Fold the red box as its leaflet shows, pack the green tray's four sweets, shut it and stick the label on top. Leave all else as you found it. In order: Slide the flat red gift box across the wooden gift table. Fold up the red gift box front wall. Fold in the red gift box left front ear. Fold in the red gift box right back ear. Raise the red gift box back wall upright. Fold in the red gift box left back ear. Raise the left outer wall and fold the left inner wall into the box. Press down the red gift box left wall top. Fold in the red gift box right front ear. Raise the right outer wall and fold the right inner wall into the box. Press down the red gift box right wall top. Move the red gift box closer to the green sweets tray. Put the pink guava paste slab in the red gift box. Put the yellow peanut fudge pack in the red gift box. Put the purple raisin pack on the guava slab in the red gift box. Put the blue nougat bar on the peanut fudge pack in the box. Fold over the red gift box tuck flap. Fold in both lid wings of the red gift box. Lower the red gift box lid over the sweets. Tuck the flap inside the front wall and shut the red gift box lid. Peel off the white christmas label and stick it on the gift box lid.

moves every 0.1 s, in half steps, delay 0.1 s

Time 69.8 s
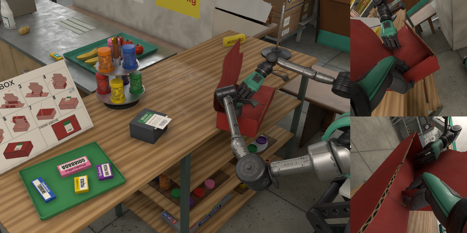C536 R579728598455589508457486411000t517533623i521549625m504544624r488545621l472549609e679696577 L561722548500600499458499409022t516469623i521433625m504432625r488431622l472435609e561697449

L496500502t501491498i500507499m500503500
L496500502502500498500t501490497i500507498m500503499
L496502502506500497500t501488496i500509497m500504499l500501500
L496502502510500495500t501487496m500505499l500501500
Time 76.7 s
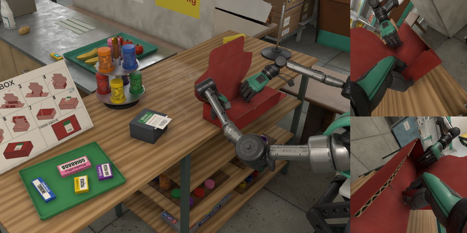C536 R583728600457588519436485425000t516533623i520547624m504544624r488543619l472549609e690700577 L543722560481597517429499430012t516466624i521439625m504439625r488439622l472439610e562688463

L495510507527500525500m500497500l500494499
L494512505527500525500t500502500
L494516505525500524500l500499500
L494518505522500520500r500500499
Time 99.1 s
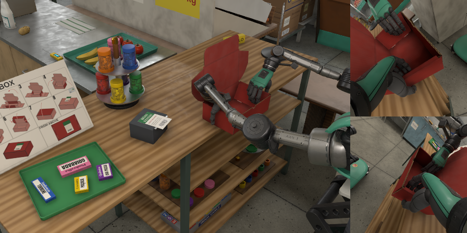C536 R596722590500600500429500429037t515522624i521573626m504574625r487575622l472570610e685693580 L546728562492599491431488428048t515485624i522423625m505421625r488426621l473424610e569681479

Rt500503500i500493499r500499500l500497500
Rt500503499i500493499m500495499r500499500l500497500
Rt500503499r500499500l501497500
R499502506t500504499i500494499m500496499r500499500
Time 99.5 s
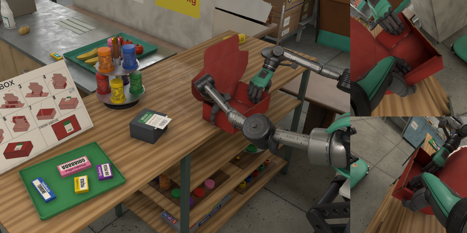C536 R596722590500600500429500429030t515525624i521569625m504570625r487574622l472566610e685693580 L546728562492599491431488428048t515485624i522423625m505421625r488426621l473424610e569681479

Rt500505499i499494499r500499500
Rt500506499i499494499m500497499r500498500l500499500
Rt500507499i500493498m500496499l500498500
Rt501508499i500493499r500498500
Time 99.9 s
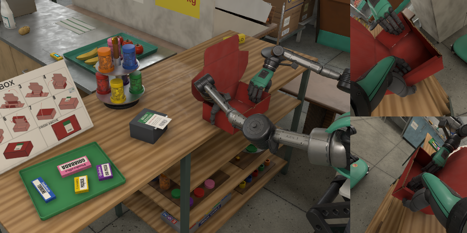C536 R596722590500600500429500429025t515527623i521566625m504567625r487572622l473564610e685693580 L546728562492599491431488428048t515485624i522423625m505421625r488426621l473424610e569681479

Rt501509498i500492498m500496499r500498500
Rt501510498i500492499m500496500l500498500
Rt501512497i500492498m500496500r500498499
R494504505t501513497i499491498r500498499
Rt501515496i499490497m500495499l500498500
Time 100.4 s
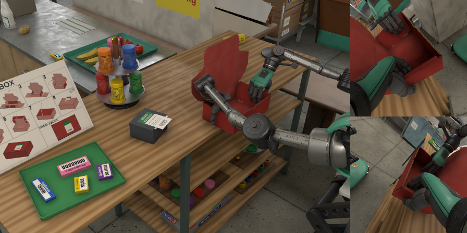C536 R597722590500600500429500429020t516529624i521563625m504564625r487569621l473561610e685693580 L546728562492599491431488428048t515485624i522423625m505421625r488426621l473424610e569681479

R496504504t501517495i499489497
Rt501518494i500488496m500494498l500498500
Rt501520494r500499500
R497504506498500500500t502521493i499487496m500493498
R497504506496500502500
R496504504494500505500t502522493i499486496r500499500
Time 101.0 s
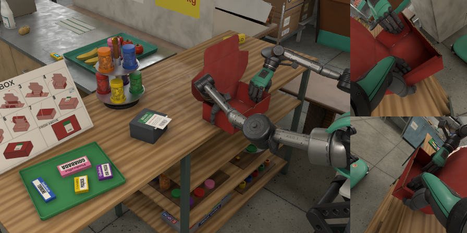C536 R597722591500600500429500429018t516529624i521562625m504563625r487567621l472559610e685693580 L546728562492599491431488428048t515485624i522423625m505421625r488426621l473424610e569681479

R497504506493502507500t502523492i499486495l500498499
R497504506491502509500t502524491i499485495m501493497r500499500
R497504506489500509500t502525491r500498500
R497504506489500509500t502526490i500484494m501492497
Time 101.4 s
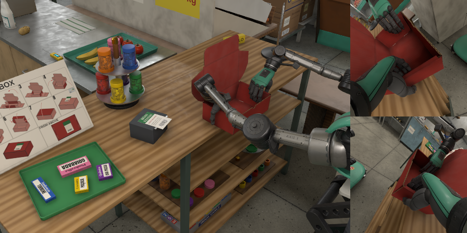C536 R597722591495600495429492430018t515530624i521562626m504563626r487566621l472559609e687695579 L546728562492599491431488428048t515485624i522423625m505421625r488426621l473424610e569681479

R494504505489500509500
R494504505491500509500t503527489i499483493r500498500
R494504505493500507500t502525491i499484494
R494504503493502507500t503528488i499483493m500492496r500498500l501496499
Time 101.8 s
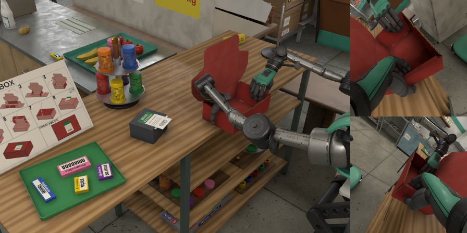C536 R597722591488599488431483430015t516531623i521561625m505562626r487564621l472560609e688696579 L546728562492599491431488428048t515485624i522423625m505421625r488426621l473424610e569681479

R494504503492502505500r500498500
R494504503492500505500t503529488r500498500
R494504503494500505500t503528488i498485494r500497500
R492502501494500505500t502524491i499488495m500497499
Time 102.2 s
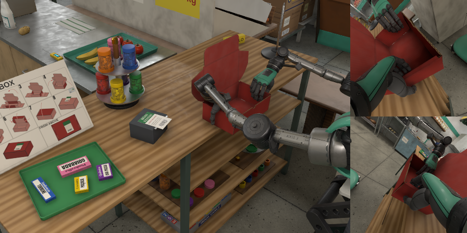C536 R597722591484597484431478431009t516534622i522557624m504558624r487562621l473559609e689697578 L546728562492599491431488428048t515485624i522423625m505422625r488426621l473424610e569681479

R492502501494500505500t501517494i499492497m500499500l500496499
R492502501492500505500t503524489i500489495m500498499r500498499
R492502501492500505500t503526488i499488495m500497499r500497499l501496499
R492502501494500505500t503529487i499485494m500494499l501495499
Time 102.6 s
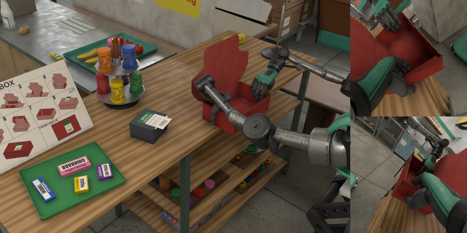C536 R598722592481596481432473432005t516536622i521555624m504557623r487559620l472559609e689698578 L546728562492599491431488428048t515485624i522423625m505421625r488426621l473424610e569681479

R492502501494502505500
R492504501494502505500
R492504501t503529486l501494498
R492504499502500498500t501516495i500492497m500498499l501497499
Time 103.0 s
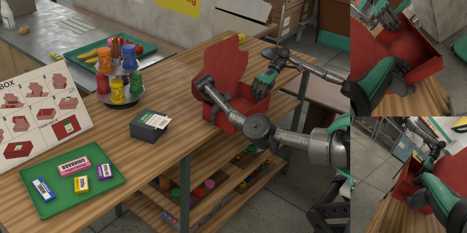C536 R598722592478595478433469433004t516536622i521554624m504555624r487558620l472559610e690699578 L546728562492599491431488428048t515485624i522423625m505421625r488426621l473424610e569681479

R490502499507500491500t501500500i500500499m500500499r500499500l501500500
R488502497514502484500t501510498i500497499m500498500r500502501l500498500
R488504497522502478500t502525491i499489496m500495498r500500501
R490504497524500475500t504536483i499484493m500492497r501498500l500497499
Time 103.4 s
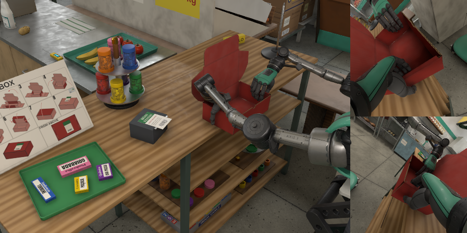C536 R598722592484597484431478431007t516534623i521555624m504556624r487558620l473559610e689697578 L546728562492599491431488428048t515485624i522423625m505421625r488426621l473424610e569681479

R490504497522500478500l500497499
R490504497514500484500i498483492m501491496r500497499
hold
R492504501502500498500t504535482l501499500
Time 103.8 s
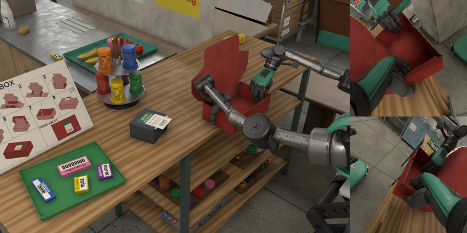C536 R598722592499600499429499429004t516536624i521554624m504555624r488556621l473556609e686694580 L546728562492599491431488428048t515485624i522423625m505421625r488426621l473424610e569681479

hold
hold
R492502503t502519493i502491497m500496498r500499500
Rt500501500i500500501m500499500r500501500l499500500
R489502507504500504500t500499500i499501500m500501500l499501500
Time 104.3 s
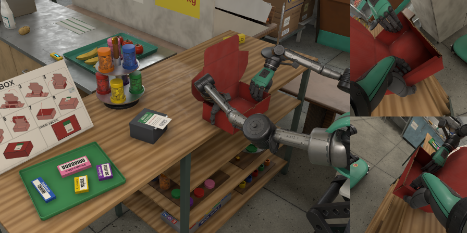C536 R598722591500600500429500429005t515535624i518554624m504555624r487556621l473556609e685693580 L546728562492599491431488428048t515485624i522423625m505421625r488426621l473424610e569681479

R484502516509500509500t500499500i499502500m500502500r500502500l499502500
R478504524516500514500t499500499i499502499m500503500r500503500l500503500
R475504529520500520500t499499499i500503500m500503500r500503500l500504500
R475504531525500524500t499496499i500506500m500507500r500506500l500507500
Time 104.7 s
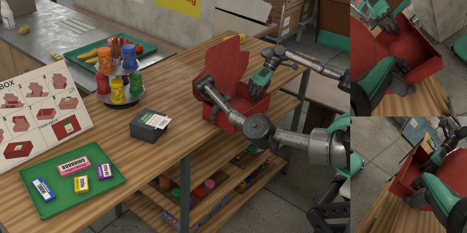C536 R594722595492599509429500429010t516532624i517556624m504557625r487559620l472558609e686694580 L546728562492599492431488428048t515485624i522423625m505421625r488426621l473424610e569681479

R475506529525500526500t499496500i502506501r500505501l500508500
R475510527525500526500t500498501i502505501m500505501r500504501
R475512527527500527500i503503501r500502501e530512497
R477514527527500527500
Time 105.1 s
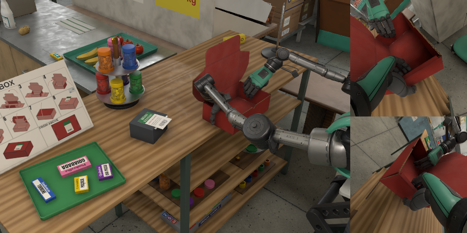C536 R589722601473592527429500429020t515529624i518563625m504564625r487564621l472566609e690696579 L546728562492599492431488428048t515485624i522423625m505421625r488426621l473424610e569681479

R478516524525500526500i502501500r500501500
R484520516518500518500i501501500
R489524511511500509500
R493532507504500504500
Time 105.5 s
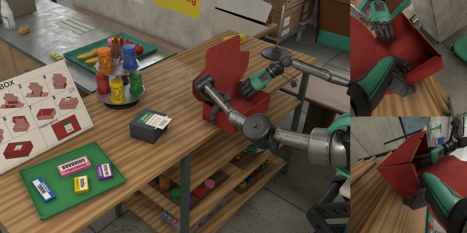C536 R585724605459581541429500429021t515529624i521564625m504565625r487565622l472567609e696700578 L546728562492599492431488428048t515485624i522423625m505421625r488426621l473424610e569681479

R494540505 L496536498
R496538504 L494532497496500504500
R499542506 L492526497498500502500
R499534506500500496500 L489512493502500498500
